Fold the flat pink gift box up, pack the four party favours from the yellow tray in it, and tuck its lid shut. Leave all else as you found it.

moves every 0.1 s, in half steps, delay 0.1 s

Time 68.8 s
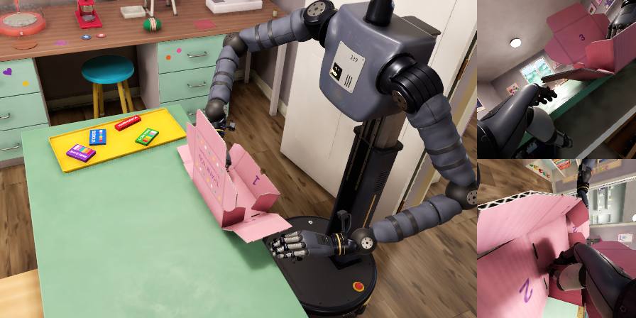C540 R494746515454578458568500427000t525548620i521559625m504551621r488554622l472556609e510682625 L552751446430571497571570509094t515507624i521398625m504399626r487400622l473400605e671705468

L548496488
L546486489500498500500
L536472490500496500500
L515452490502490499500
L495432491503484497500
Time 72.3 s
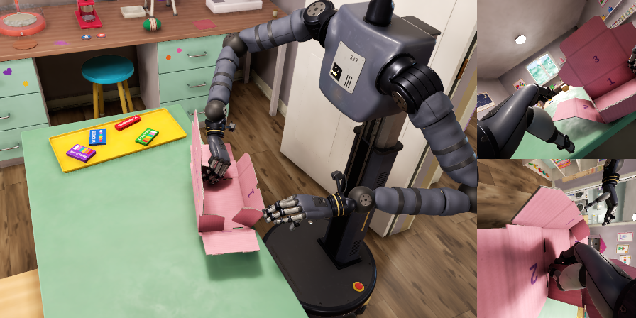C540 R493746515454578458567500426000t525549619i520560625m504551621r488554622l472556609e510682624 L546723449433573491571568517096t516512623i521395624m504394625r487393622l472398603e673698459

L567554468498496507500
L563558471498496507500
L546566486
L527574500
L511568506500500500500
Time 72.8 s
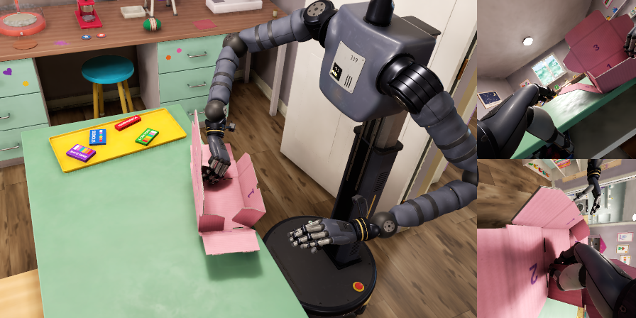C540 R493746515454578458567500426000t525549619i520560625m504551621r488554622l472556609e510682624 L563738443429570489567572518096t515512623i521395624m504394625r487393622l472398603e684698476

L505552506
L501530504
L498512501
hold
hold
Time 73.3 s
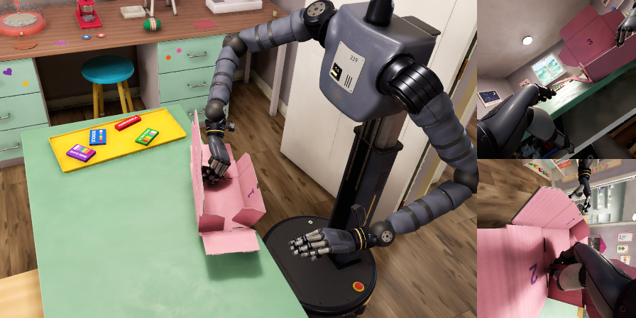C540 R493746515454578458567500426000t525549619i520560625m504551621r488554622l472556609e510682624 L564747445429569488567572518096t515512623i521395624m504394625r487393622l472398603e681702482

hold
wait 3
L488482495499502498500t500494501i500506501m500507500r500507500l500506503
L475462493499506496500t500489501i500512501m500512500r500512500l500511505
L463440488500512494500t500488501i500513501m500512500r500512500l500511505
L453426483500516494500t499487500i500511500m500512500r500512500l500512502
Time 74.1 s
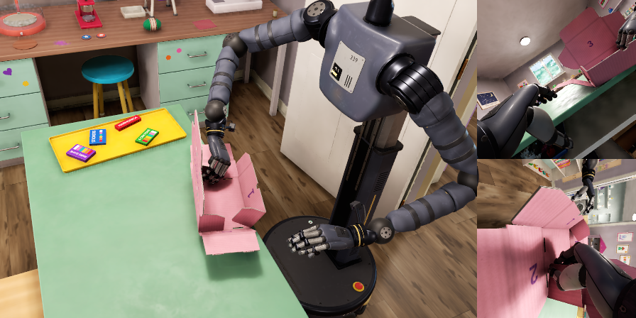C540 R493746515454578458567500426000t525549619i520560625m504551621r488554622l472556609e510682624 L561742444430571490569570516086t516504624i521404626m504403625r487402622l473407608e682700477

L447418482499518493500t499488500i500511500m500512500r500512500l500505501
L445418489499516493500t500487500i500510500m500512500r500512500l500503500
L443428508499510496500t500494500i500502500m500501500r500505500
L443440529499506496500t501480498i500509499m500504499r500504500l500503500
L441452551499500496500t500499500i500501500m500501500
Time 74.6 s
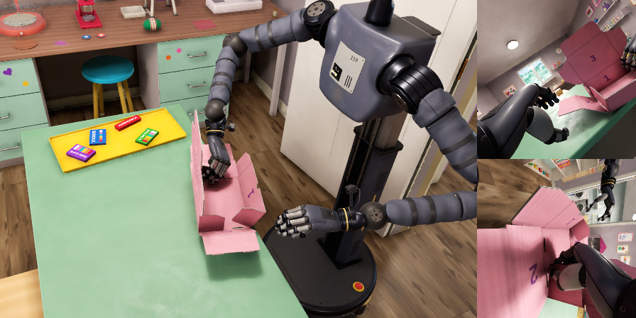C540 R493746515454578458567500426000t525549619i520560625m504551621r488554622l472556609e510682624 L547721444433574498574567506056t515488624i521417626m504416625r487417622l473415610e676686449

L439460567499496498500t501484498i500511499m500508499e445522474
L437464574499494498500t500507500i500499500m500502500e435538483
L437464574499494498500t500506500
L438464575499496498500m500499501
L438464575499496498500
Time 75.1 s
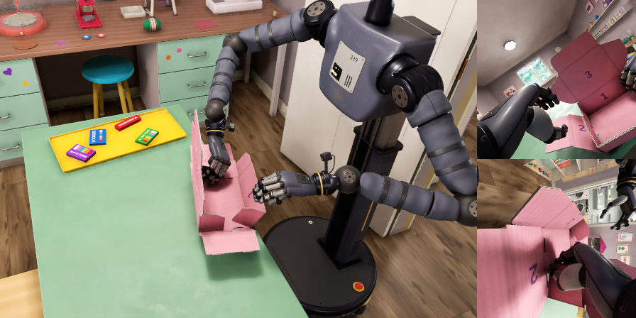C540 R493746515454578458567500426000t525549619i520560625m504551621r488554622l472556609e510682624 L532710462435576495575565508048t515484624i521421625m504420625r487419622l473418610e660693442

L437468574500496497500
L437474574500496497500
L434482574
L433492572
L433500569e408540559
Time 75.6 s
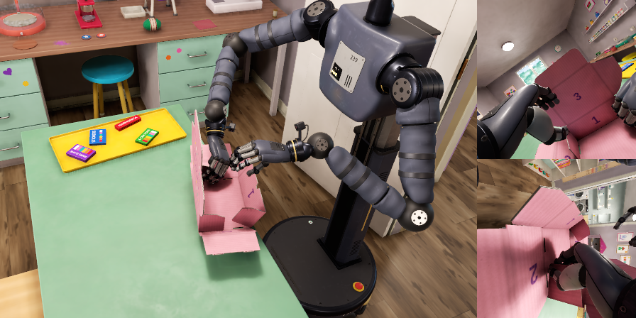C540 R493746515454578458567500426000t525549619i520560625m504551621r488554622l472556609e510682624 L515703483436577492576564510051t515486624i521420625m504420626r487419622l473418610e633710451

L434502571500500500500e412530561
L434500571e418522564
L435500568e424514564
L437502553e436506551
L441502533e444498533
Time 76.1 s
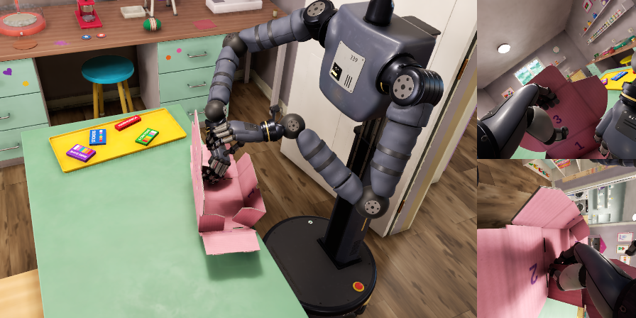C540 R493746515454578458567500426000t525549619i520560625m504551621r488554622l472556609e510682624 L498702502437577492576564510051t515486624i521420625m504420626r487419622l473418610e610718468

L448502511e452488503
L454502496e457480482
L455504489502500499500e463478482
L455504489502500496500
L458502492502500490500
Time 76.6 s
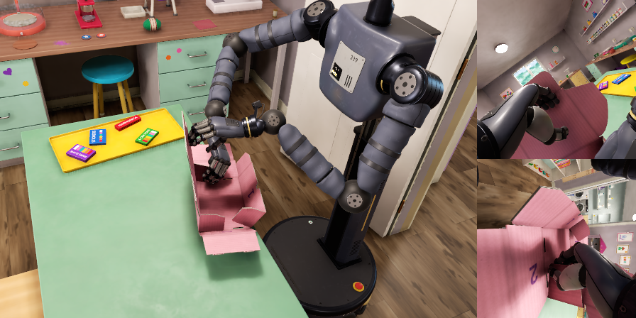C540 R493746515454578458567500426000t525549619i520560625m504551621r488554622l472556609e510682624 L486703504437577492577563510050t515486624i521420625m504421625r487419622l473418610e597715469

L461502492502500487500
L469504492502500487500m499497500
L479504494501500492500
L496502495i500498501
L513502499500500503500m500497500
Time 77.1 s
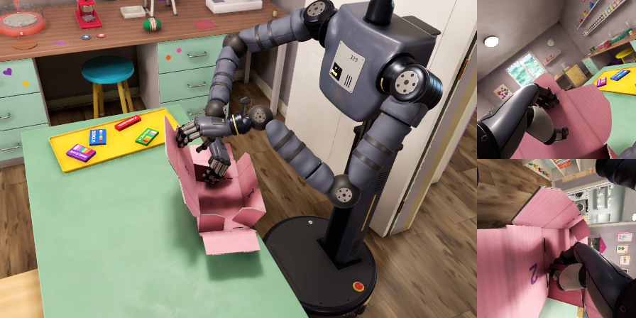C540 R493746515454578458567500426000t525549619i520560625m504551621r488554622l472556609e510682624 L479703503444583493582556511050t515486624i521422625m504421625r487419622l473418610e588711470

L528502502500500506500i500498500
L538502504500500506500m500499500
L542502506499500508500m500501500
L541502507499500508500
L532502504500500506500i500501500
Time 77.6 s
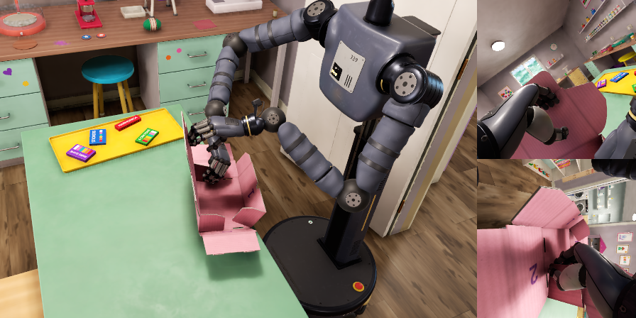C540 R493746515454578458567500426000t525549619i520560625m504551621r488554622l472556609e510682624 L488702505439579492578562510052t515486624i521419625m504419625r487419622l473418610e596714469

L523500501500500506500
Le517510507
L502502499
hold
hold
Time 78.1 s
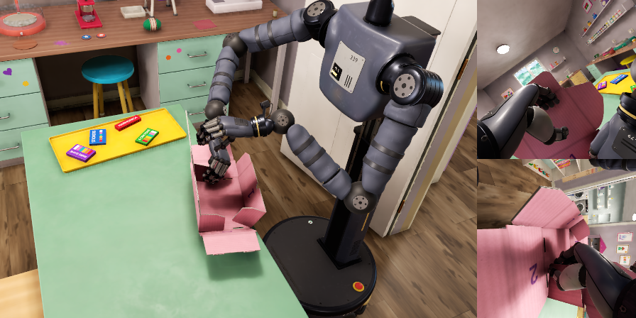C540 R493746515454578458567500426000t525549619i520560625m504551621r488554622l472556609e510682624 L493702506436577492576564510051t515486624i521420625m504420625r487419622l473418610e602717470

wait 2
Rt495525486i500477491m500499500 L511506482t500508500i500491500m500492500r500492500l500491499
R508530503t495523487i500478491m500500501 L526512463500502500500t500517500i500483500m500483500r500483500l500485496
Rt494521489i499479492 L545518442500504500500t500523499i500477499m500476500r500478500l500481493
R511534504t493520489i497480492m500501500 L560520429501504502500t500519499i500483499m500482500l500490495
Rt492520490i497481493 L565522422500504503500r500491499l500493496
